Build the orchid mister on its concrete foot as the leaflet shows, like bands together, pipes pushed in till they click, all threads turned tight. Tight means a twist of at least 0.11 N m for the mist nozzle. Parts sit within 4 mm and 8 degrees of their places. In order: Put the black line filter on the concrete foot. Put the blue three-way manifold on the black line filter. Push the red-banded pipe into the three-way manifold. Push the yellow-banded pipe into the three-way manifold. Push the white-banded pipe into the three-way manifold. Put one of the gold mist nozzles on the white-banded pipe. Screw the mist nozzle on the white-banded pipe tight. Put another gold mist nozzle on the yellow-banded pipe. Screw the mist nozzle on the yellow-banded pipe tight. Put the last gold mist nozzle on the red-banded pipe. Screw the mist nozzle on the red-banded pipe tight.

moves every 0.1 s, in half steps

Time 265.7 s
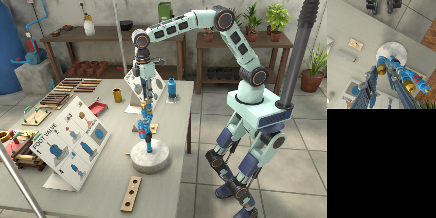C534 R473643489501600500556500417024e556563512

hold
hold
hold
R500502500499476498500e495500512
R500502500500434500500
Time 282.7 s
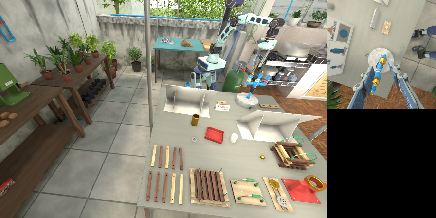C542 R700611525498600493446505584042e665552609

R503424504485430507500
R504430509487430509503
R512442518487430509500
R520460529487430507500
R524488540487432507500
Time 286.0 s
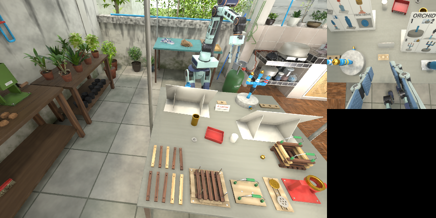C542 R646613537504595468401500487048e629540644

B463468424
B463467423
B463467423
B463467423
B463468423
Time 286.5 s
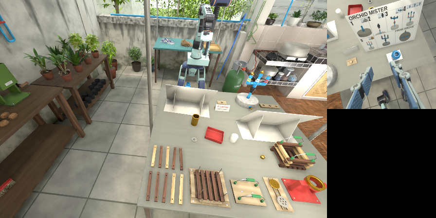C542 R585613557494595468401500516048e600540664

B465469428
B467471433
B470474439
B475477447
B479480454
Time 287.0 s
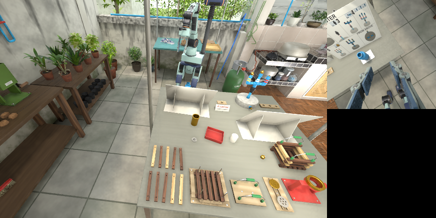C542 R543613586487595470408500539048e582540687

B483484463
B487488473
B492492483
hold
B504498496
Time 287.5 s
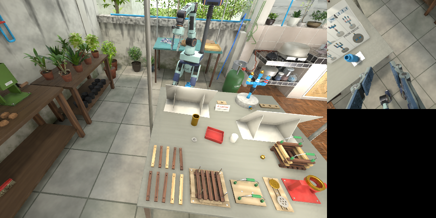C542 R531613596485595471411500546048e577540697

B510495491
B517491484
B523487477
B530483471
B535479466
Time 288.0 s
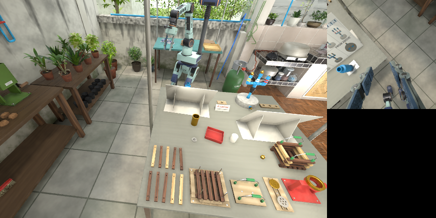C542 R510613594482595473415499553048e565540691

B540476460
B545473455
B549471451
B552469448
B556467445
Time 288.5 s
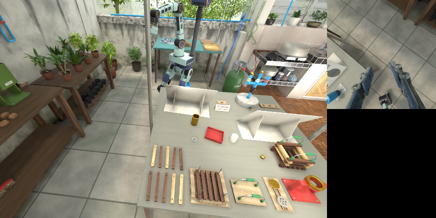C542 R461613596478595476426500568048e535540682

B558465442
B560464440
B559464441
B560464440
B558464441
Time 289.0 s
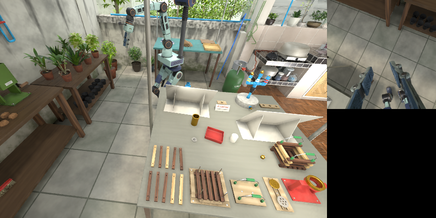C542 R402613611473595482444500583048e494540678

B558465442
B555467445
B552469448
B548471452
B545474455
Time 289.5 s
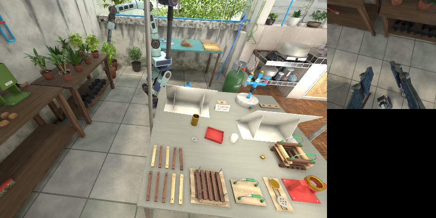C542 R355613635470595488462500592048e457540682

B540477461
B535480466
B528484472
B522488478
B515492485
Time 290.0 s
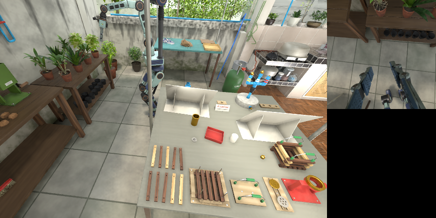C542 R332613652469595491471500596048e436540688

B509496492
hold
B504501502
B509503505
B516505508
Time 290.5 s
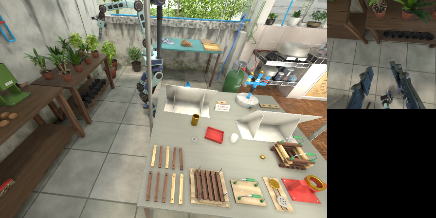C542 R328613651469595491472500596048e433540688

B521506511
B526508514
B531509516
B537511519
B541513522
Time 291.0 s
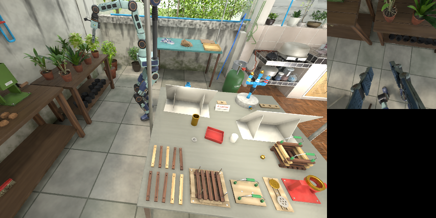C542 R316613633469595489466500594048e420540677

B545515525
B548516526
B552517528
B556518530
B559519532
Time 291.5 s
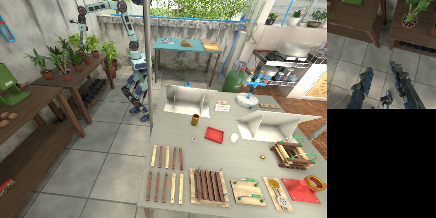C542 R299613600471595486456499590048e398540656

B562521534
B564522535
B565522535
B568523537
B568523537
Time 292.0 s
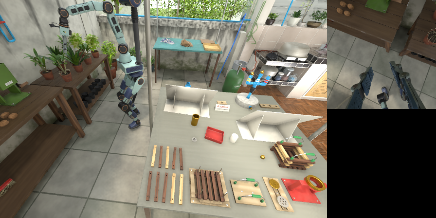C542 R282613555473595482444500583048e373540625

B569523537
B568523537
B567523537
B568523537
B567522536
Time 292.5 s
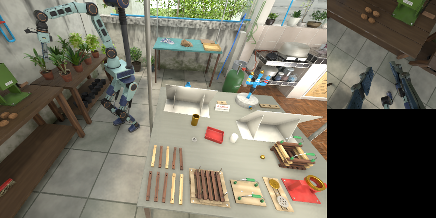C542 R273613512475595479434499575048e352540589

B564521535
B562521534
B561520533
B557519531
B554518529
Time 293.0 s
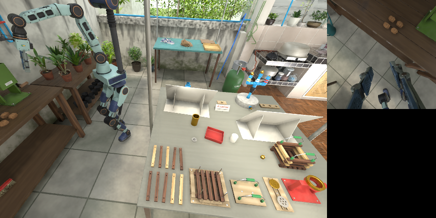C542 R269613467478595476425499566048e337540554

B550516527
B547515526
B543514523
B538512520
B534511518
